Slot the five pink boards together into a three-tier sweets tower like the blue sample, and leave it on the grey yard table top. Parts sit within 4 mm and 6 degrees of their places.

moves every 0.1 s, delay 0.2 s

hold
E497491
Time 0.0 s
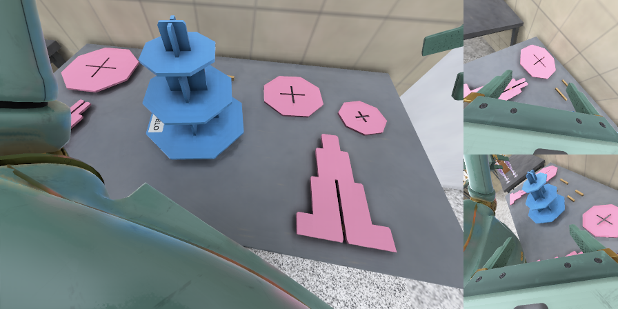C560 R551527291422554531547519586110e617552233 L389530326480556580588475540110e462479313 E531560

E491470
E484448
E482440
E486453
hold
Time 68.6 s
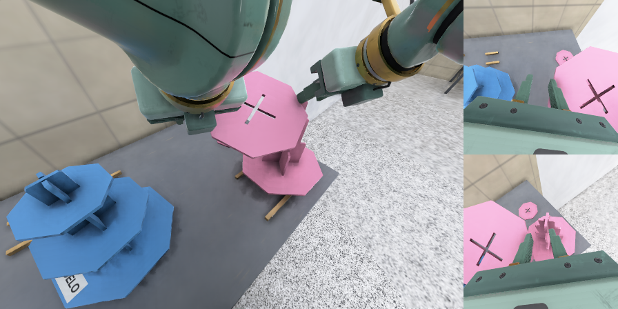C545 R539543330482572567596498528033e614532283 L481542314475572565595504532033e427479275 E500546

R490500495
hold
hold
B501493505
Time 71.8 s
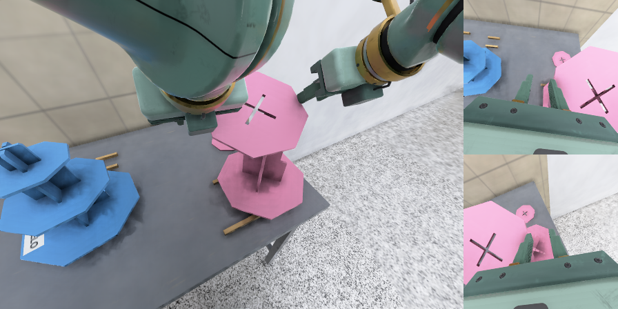C545 R539543330482572567596498528033e614532283 L482542314475572564595504532033e427479275 E500546

B501489508
B502489508
B502489508
B501489508
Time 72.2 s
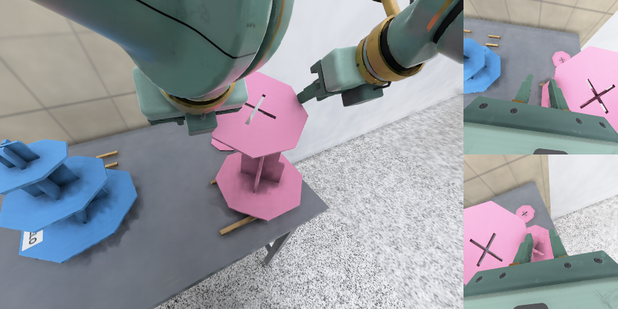C545 R539543330482572568596498528033e614532283 L482542314475572565595504532033e427479275 E500546

B501489508
B502489508
B502489508
B501488509
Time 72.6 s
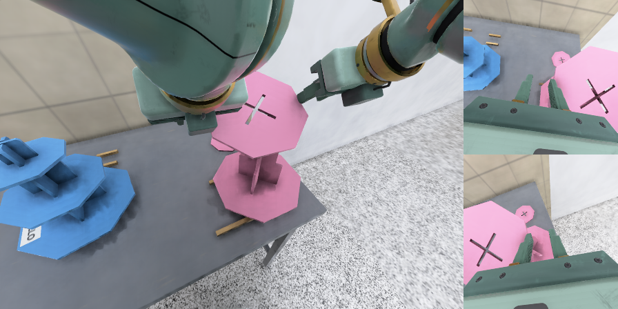C545 R539543330482572568596498528033e614532283 L482542314475572565595504532033e427479275 E500546

B501488509
B502489508
B502489508
B501489508
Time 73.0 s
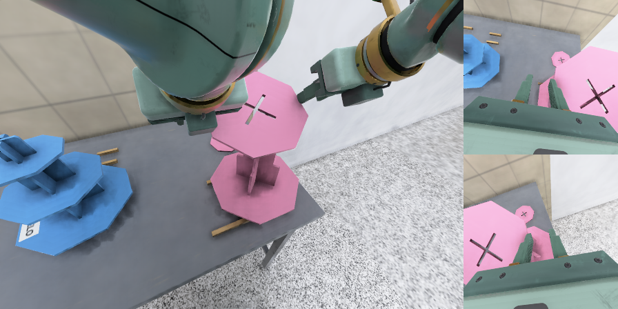C545 R539543330482572568596498528033e614532283 L482542314475572565595504532033e427479275 E500546

B501490508
B501490508
B501490507
B501490507
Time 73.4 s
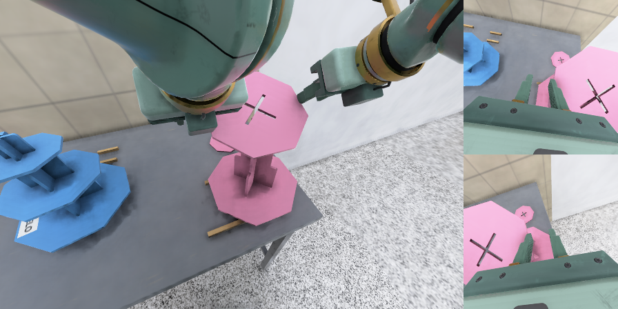C545 R539543330482572568596498528033e614532283 L482542314475572565595504532033e427479275 E500546

B502491507
B502491507
B501492506
B501492505
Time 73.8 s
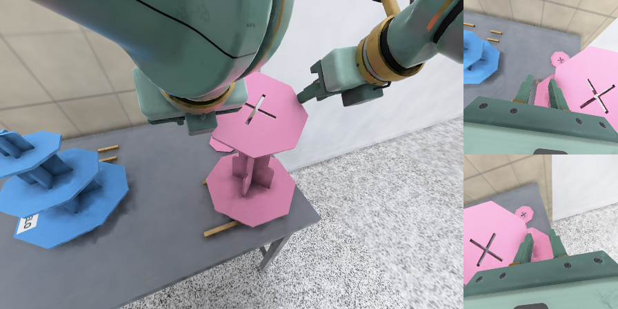C545 R539543330482572568596498528033e614532283 L482542314475572565595504532033e427479275 E500546

B501493505
B501494505
B500494504
B500495504
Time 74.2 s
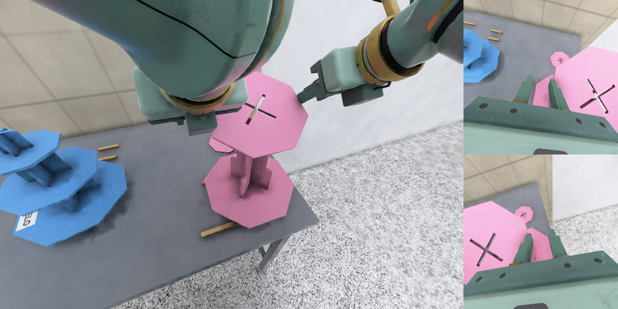C545 R539543330482572568596498528033e614532283 L482542314475572564595504532033e427479275 E500546

B501496503
B501496503
hold
B500498502
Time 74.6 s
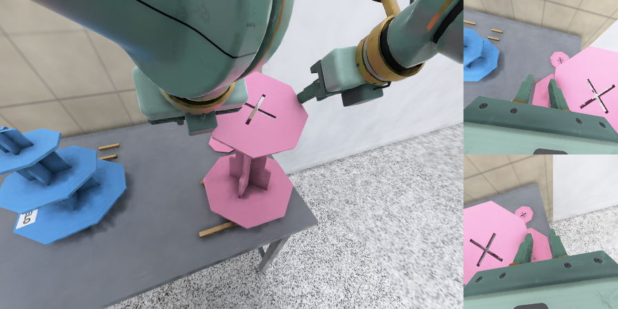C545 R539543330482572568596498528033e614532283 L482542314475572564595504532033e427479275 E500546

hold
hold
hold
hold
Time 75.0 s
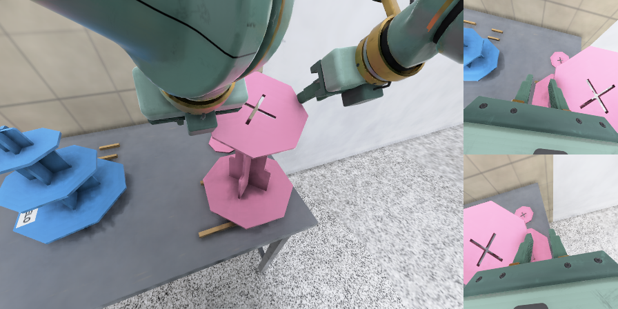C545 R539543330482572568596498528033e614532283 L482542314475572564595504532033e427479275 E500546

hold
R491509494499496504500 L509504500502502498500
R492517494499496505500 L510510500502502499500
R493516494 L510510500
R492509494 L509504501
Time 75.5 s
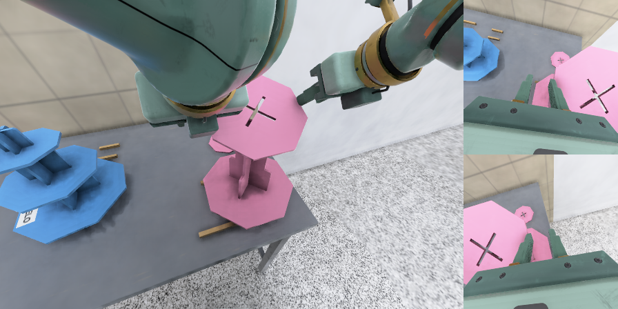C545 R539546330481571568596499528033e616535282 L482545314474572565594505533033e429479276 E500546

R490503494499497503500 L507500501
R489501495 L507499501
R489500497 L507499503
R489500498 L507498505
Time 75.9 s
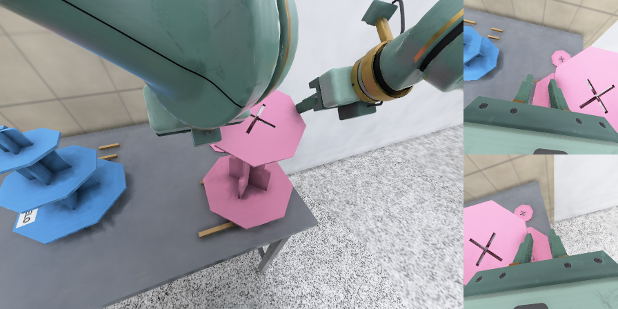C545 R539548330481571568596499528033e616537282 L482547314474571565594505533033e430479276 E500546

hold
R489500496 L507497503
R490501495497497503500 L507498502500502496500
R490502495494497502500 L507500503497502495500
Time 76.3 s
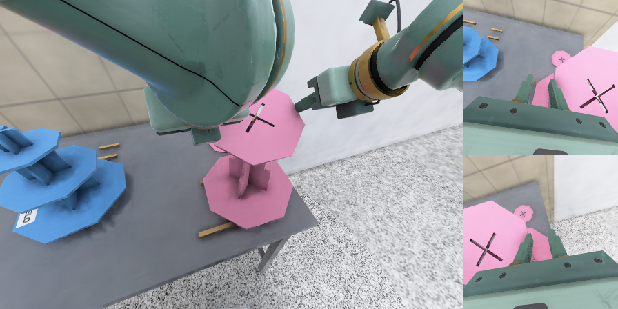C545 R539548331481571568596499528033e616537282 L482547314474572565594506532033e430480277 E500546

R489502495490497500500 L507501503494502494500
R489502495489497500500 L507502502492502493500
R489502494492497501500 L507500501494502494500
L508499501
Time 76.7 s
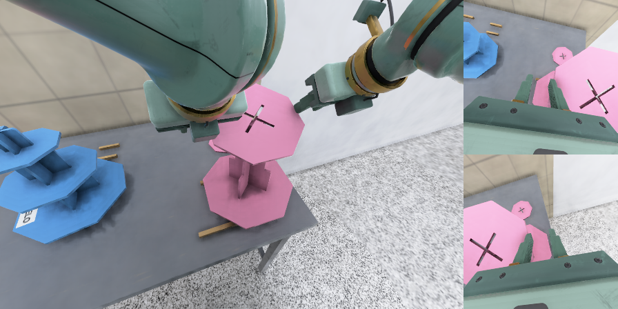C545 R539549331483577562596499528033e614535283 L482548315475577559594506532033e428481278 E500546

hold
R490499495
hold
R490500495498497503500 L508498502500502496500
R490502495493497502500 L508499502496502495500
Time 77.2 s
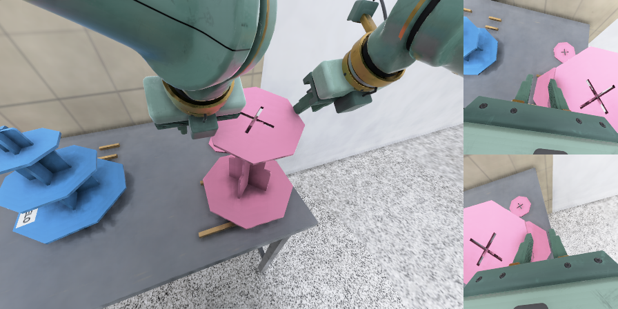C545 R539549331484579559596499528033e613534284 L482548315476580556595506532033e426483280 E500546

R489504496489497501500 L507502502492502493500
R489505495487498500500 L507504502489501492500
R489507495487498500500 L507506502489501492500
R490511494489498501500 L508510501491501493500
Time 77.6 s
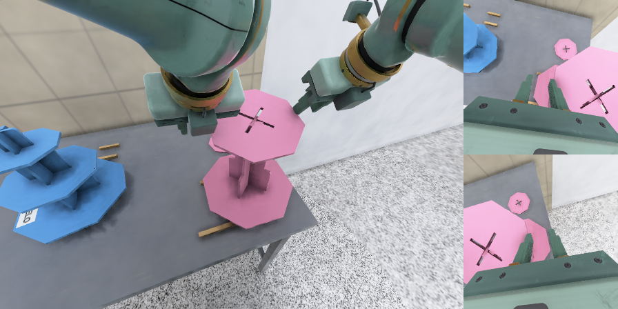C545 R539551331486585551596499528033e611531286 L482550315479585549595506531033e423486282 E500546

R490516495491497501500 L508515502494502494500
R490522495 L508521502497502495500
R490529495497498503500 L508526501
R490535495 L508532501
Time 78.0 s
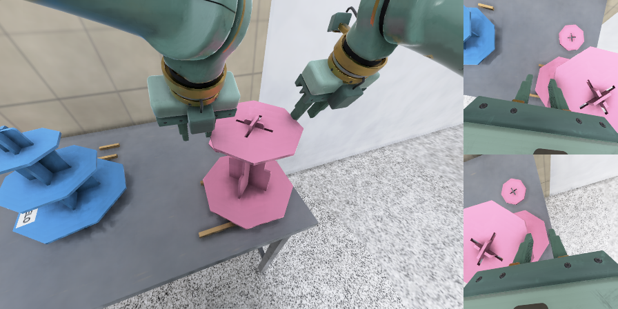C545 R539556331490591539596498529033e609532288 L482555315482591537595506531032e421491286 E500546

R490538495 L508536501
R490539495 L508537501
R490537495 L508534501
R490530494 L507527502
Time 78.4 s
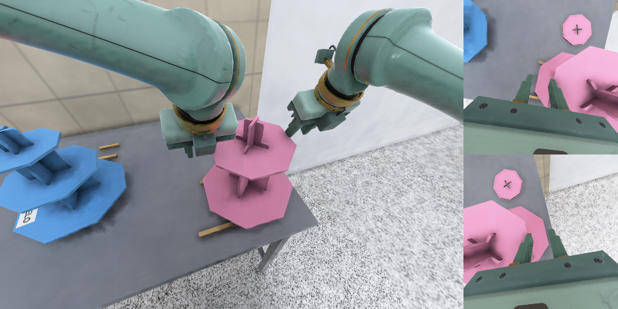C545 R539570331490591539596499529033e611542287 L482570315482592536595506531033e423498292 E500546

R490523494 L508520502
R490515495 L508513502502501496500
R490510495 L508508501
R490505494
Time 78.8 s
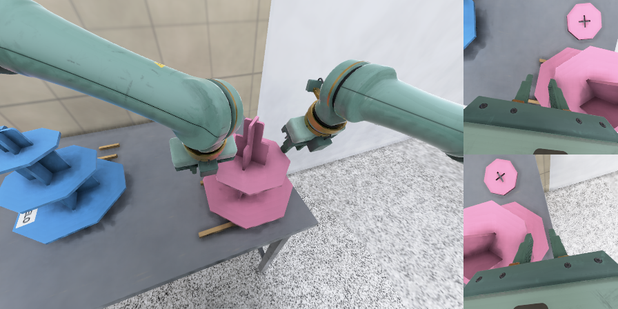C545 R539582331489591539596499529033e611549286 L482581315482592536595506531033e424504296 E500546

hold
hold
R502500498 L494494498
R510497503 L481490499
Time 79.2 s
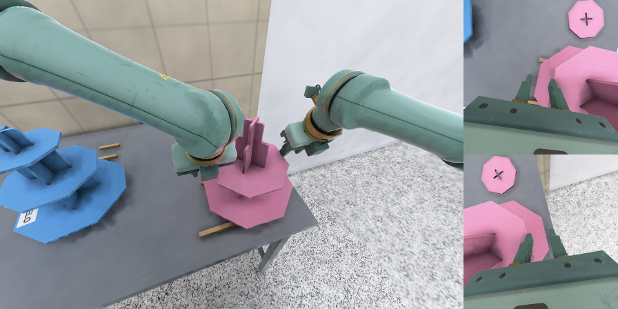C545 R539583332489591539596499529033e611550286 L482582315483592536595506531033e424505296 E500546

R508495516497501502500 L477494520499505497500
R499498527496504500500 L479504545497508499500
R487508536494507500500 L483515563497510499500
R480516539493509501500 L487520566498511499500
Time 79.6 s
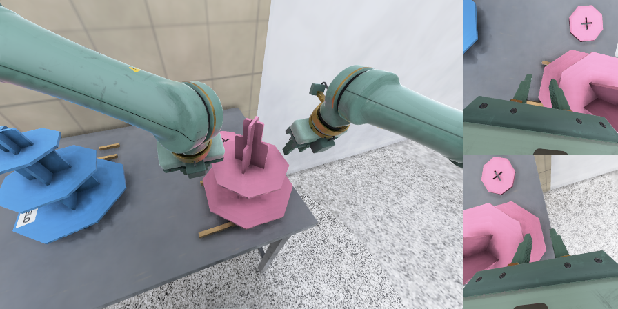C545 R541582336487592536596503528036e610550287 L475580320487592536596503526036e412509296 E500546

R476519538494510501500 L490521564499512499500
R475520536496511500500 L491522562500512499500
R476522535497512498500 L491524560501511499500
R476524536499512497500 L492525558501511499500
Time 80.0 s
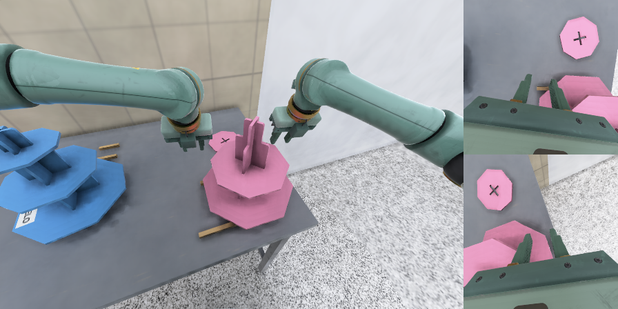C545 R533589351491595528599505516036e595552297 L470589346494594534599503511036e409526299 E500546

R476524536502512497500 L493525556502511499500
R478524534505512497500 L493525553502510498500
R481522531507511497500 L494523546502508498500
R484520528507510498500 L495520539503507499500e523519506
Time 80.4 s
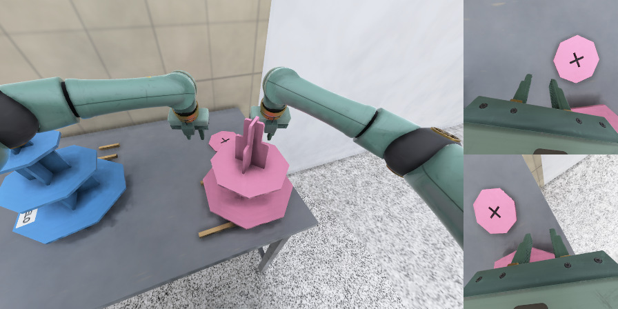C545 R523599366499596527600502499036e576555303 L467599370500594534600502496036e416539303 E500546

R489515521506507499500 L496514527503505499500
R493510514505504500500 L497508516503503500500
R497504507 L499503507502502500500
hold
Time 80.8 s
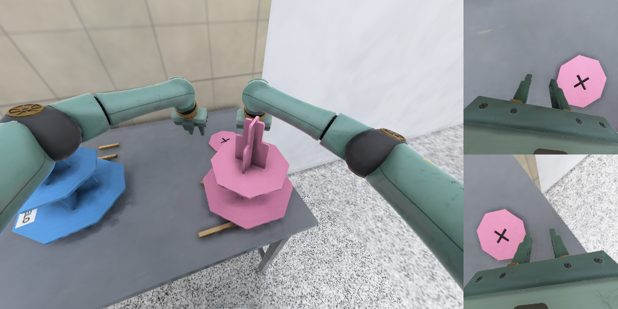C545 R517607376505594534599500487036e564557304 L464607384504594535599500487036e423545304 E500546

hold
hold
R501512502501501500500 L507511504
R503523503 L513522508
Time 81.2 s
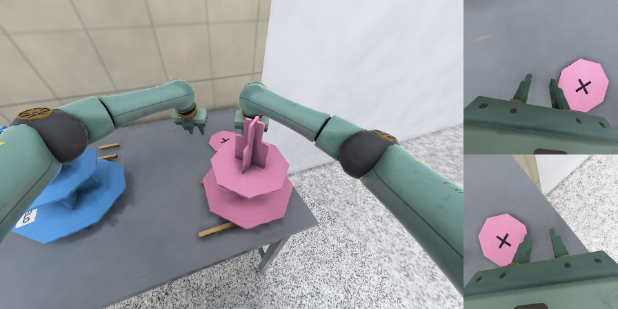C545 R517608377505593536599500486036e563557304 L464608385505593536599500486036e424546305 E500546

R502524503 L512523506500500499500
R500515501 L506515502
R498507499 L501508499
R499503499 L501504499
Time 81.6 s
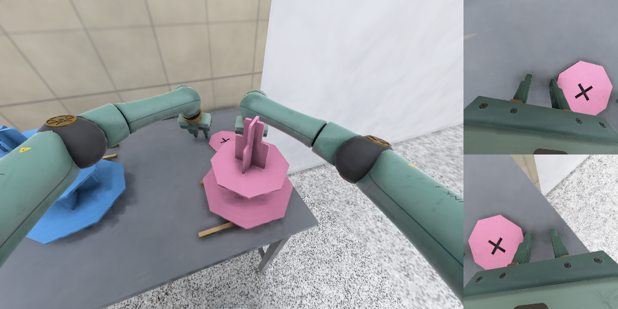C545 R517615378505593536599500485036e561561303 L467615387505593536599500486036e431551305 E500546

hold
hold
R497501500 L503501499
R494500501500500500500 L507500499
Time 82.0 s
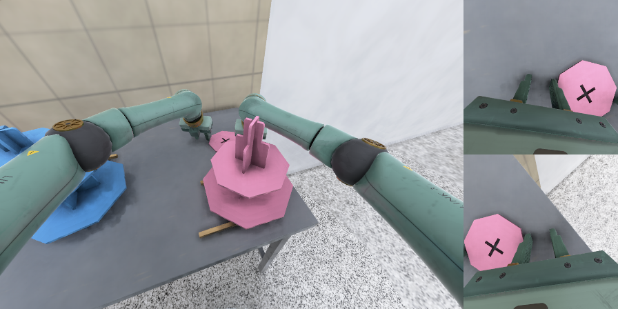C545 R517617379505593536599500485036e561561303 L468617388505593536599500486036e431552305 E500546

R491500501 L510500499
R490500501 L509500499
R492500501 L506500499
R493498500 L506499498
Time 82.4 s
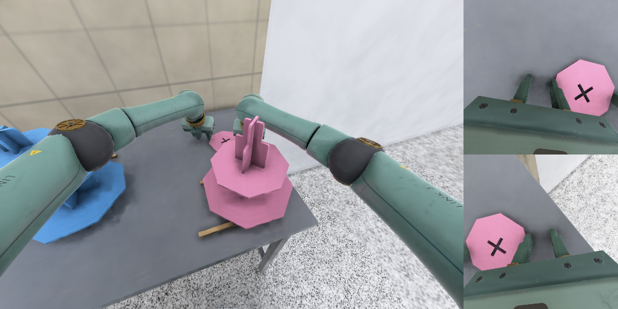C545 R515617379506593536599500485036e559561303 L470616387505593536599500486036e433552305 E500546

R494490499 L506490497
R494478497501499502500 L506478495501500499500
R495462493502497502500 L507461490502499499500e483475500
R496451489503496502500 L508450485502498499500e480468499
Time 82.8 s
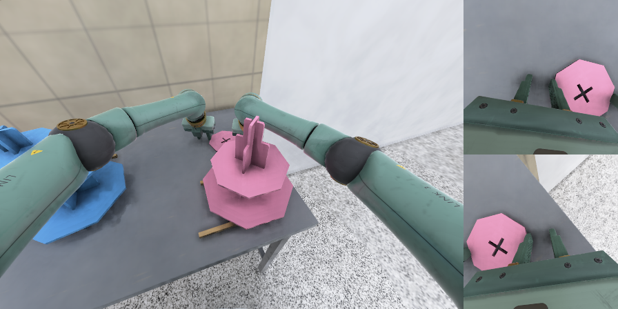C545 R515615379507593536599499485035e559559303 L470614387504593536599501486035e431549305 E500546

R497444487503496502500 L509444482502497498500e480465497
R497445487503496502500 L509444480502497498500e482467496
R498445487503495502500 L509445480502497498500e486468495
R499446485503495502500 L510446479502497498500e490467494
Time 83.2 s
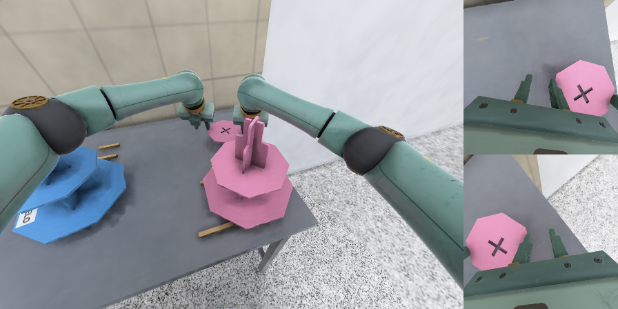C545 R516596375506591540599499489035e568551305 L471595382501591541600503491035e422536304 E500546

R500445485503494503500 L512445477503496498500
R500447483503494503500 L512446475503496498500
R501448481504494502500 L513447473503496499500
R501449480504494502500 L513449472504496499500
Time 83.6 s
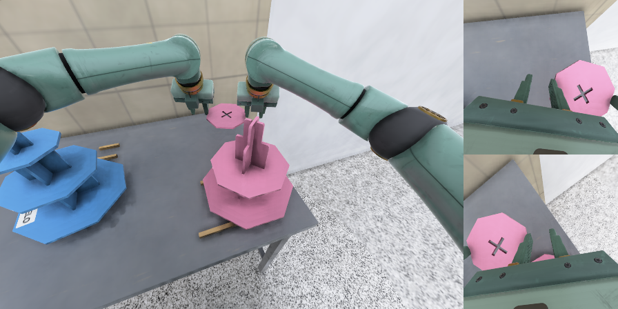C545 R518574370502589545600500495035e575542304 L472573374499589545600503497034e418523301 E500546

R503451478504493502500 L515451468504495498500
R504454475505492503500 L516454464504494498500e502462484
R505458471506491503500 L517458461505494499500
R506463468506491502500 L519463457505493499500
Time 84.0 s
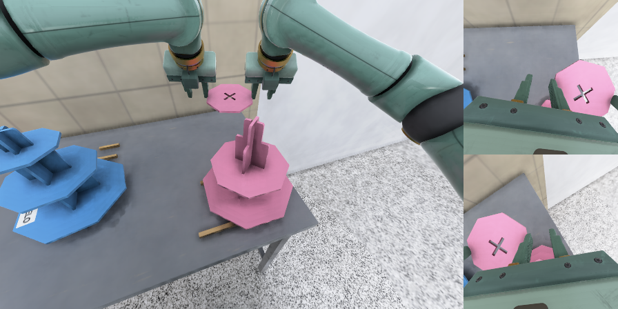C545 R521557364499587550600500501035e581534303 L475555365495586550600504504034e418512298 E500546

R506470465506490502500 L520471452506493498500
R506479461506490502500 L520480449506493499500
R506490458506490502500 L521490446506493499500
R506498457505490503500 L521498446506493499500
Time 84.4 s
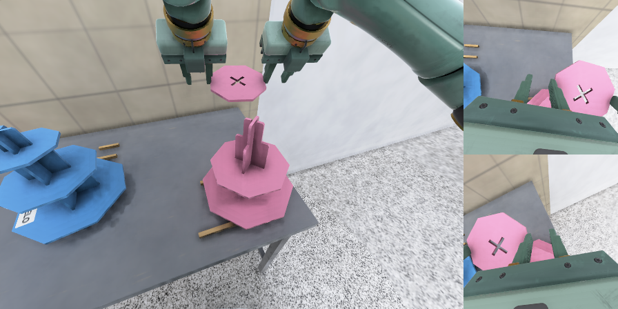C545 R526541350492581558599500514034e595527296 L481539345488581557599503517034e421493288 E500546

R505506457505491503500 L519507447506493498500
R503510460504492502500 L516511453505494498500
R500511470502493502500 L513512465503496498500
R497510480501495502500 L510509478502498499500
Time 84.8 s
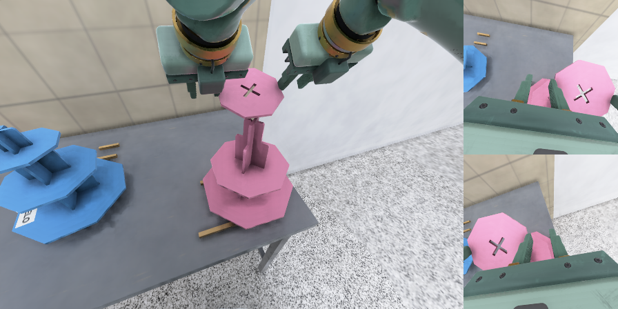C545 R531541334485575565597499525034e606529289 L487540324480575563596502528034e429481278 E500546

R495506488 L507505490
hold
L505498499
hold
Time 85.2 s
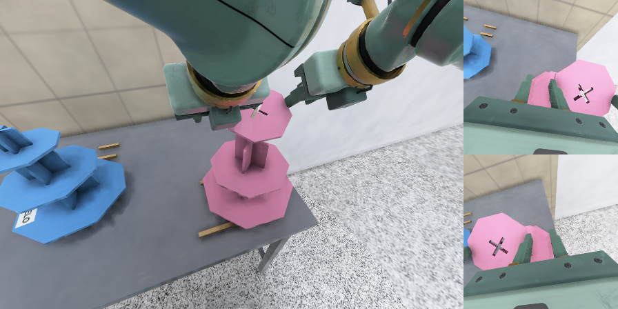C545 R532544328482573566596498528034e609531287 L489543316477574564595502532034e433479276 E500546

hold
R494507497498497502500 L506504499500500498500
R494513498498496503500 L505509498
R494512497 L506508499500500499500
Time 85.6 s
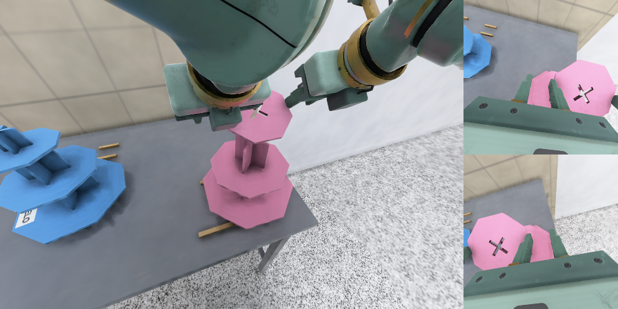C545 R532544328482573565596498529034e610531287 L489544316476574563595502533034e434479276 E500546

R494506496 L506504500
R494503496 L505502500501501498500
L504501500
R493500498 L504499502
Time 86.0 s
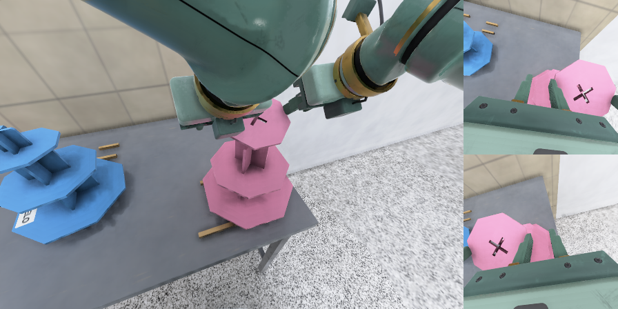C545 R532548328480574565595499530034e610535287 L489547315475574562594503534034e436479277 E500546

R493499500 L504498504
hold
R493500498 L504498502
R494501497497498501500 L504499502499502497500
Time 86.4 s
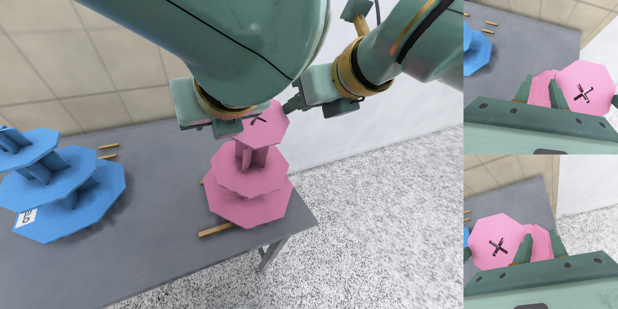C545 R532548329480574565595499530034e610535287 L489547316475574562594503534034e435480277 E500546

R494503497494498501500 L504501502496502496500
R493503497491498500500 L504502502493501495500
R494503497489498499500 L505502501491501495500
R494502496 L505501501494501496500
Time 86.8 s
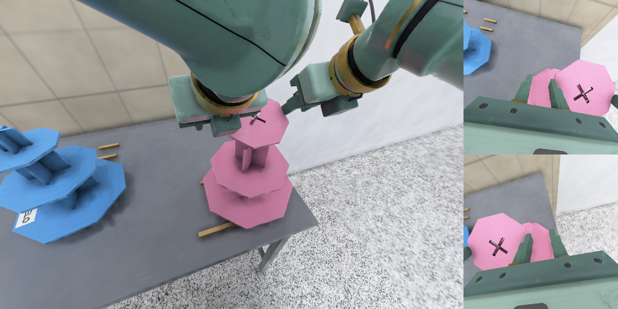C545 R532549329481577561595500530034e609534288 L489547317477577559594503533034e434481278 E500546

hold
R494499495499499502500
R494499496
hold
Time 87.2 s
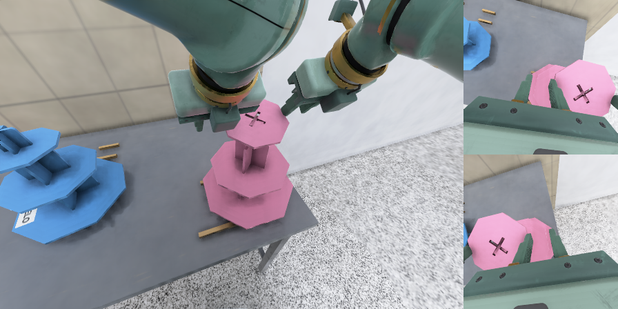C545 R532549329483582555595500530034e608532289 L489548317478582553594504533034e432483280 E500546

R494500497498498502500 L505499500500501497500
R494500497494498500500 L505500501496501496500
R493502497490498498500 L504502502491501494500
R493505497488499498500 L504505502489501493500
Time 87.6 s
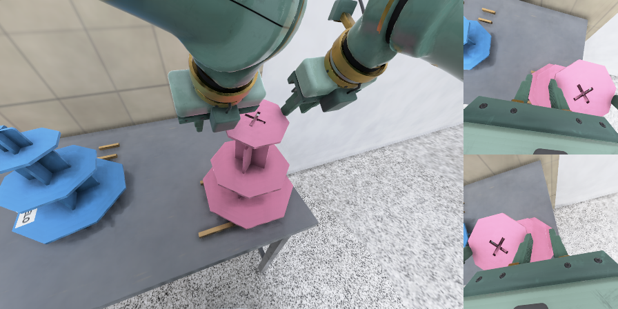C545 R532549329484584552595500530034e607531289 L489548317479584551594504533034e431483281 E500546

R493507496488499499500 L504507502489501493500
R494511496489499499500 L505511501491501494500
R494516497492498500500 L505515500493501495500
R494520496495499501500 L505518500496501496500
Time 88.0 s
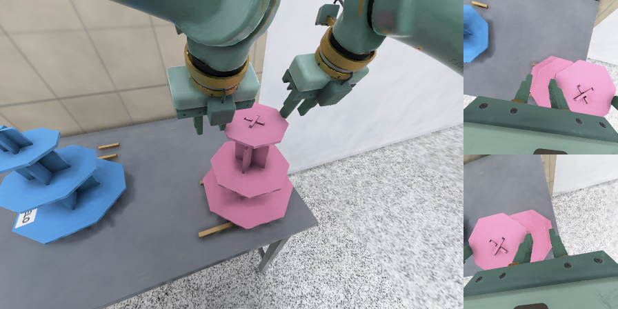C545 R532553329489592538595499530034e604528291 L488552317484592537594503533034e427488285 E500546

R495520496 L505519500
R494517496499499502500 L505516500
R494512496 L505511500
R494506496
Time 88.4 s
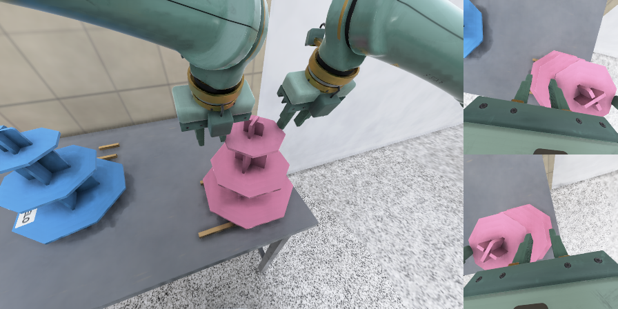C545 R532560329490593535595499530034e604533292 L488560317485593533595504532034e427493289 E500546

L505500500
hold
R494501497
R495501497 L504500500
R502499499 L497499498
R510496501 L489496496
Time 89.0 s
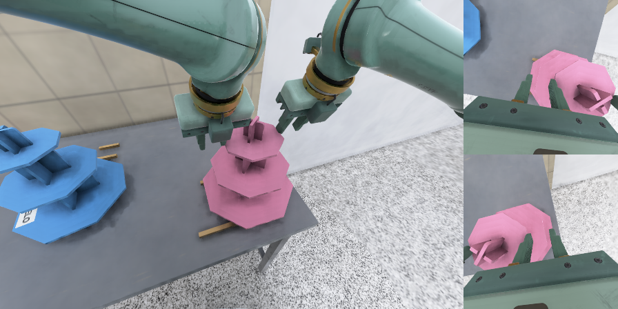C545 R532562330490593535595499530034e604534292 L488561317486593533595503532034e427493289 E500546

R519484502 L481484492
R524473501 L476473488
R525467499 L474468486
R523471499 L476471486
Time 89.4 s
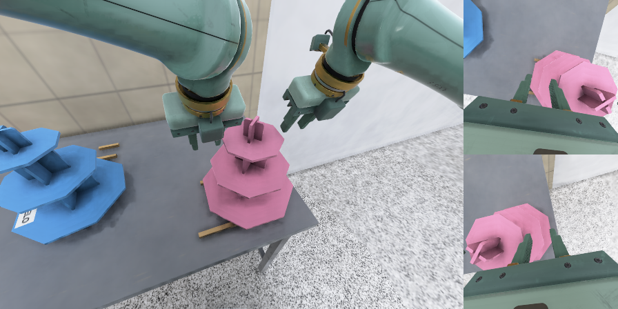C545 R537558330488593534595501531036e609532288 L483557315488593534595501532036e418491285 E500546

R515482500 L485482491
R506493500500500500500
hold
L500499500
